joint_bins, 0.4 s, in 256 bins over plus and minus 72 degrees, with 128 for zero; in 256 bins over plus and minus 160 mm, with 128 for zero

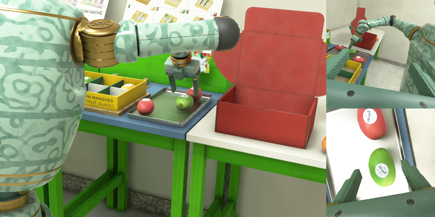R joints 117 65 -115 110 -129 74 36, 558 -354 857, 37 -5 -93, -12 -99 0, 73. L joints 31 42 22 134 -76 94 -54, 346 195 1117, 2 -100 -7, -100 -2 0, 110. Torso joints 219. Base. Camera -939 -695 1334, 91 25 -34, 28 -96 4

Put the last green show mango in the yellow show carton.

123 125 122 126 125 118 136 169 129 128 128 128 128 128 129 255 125 128 128 128
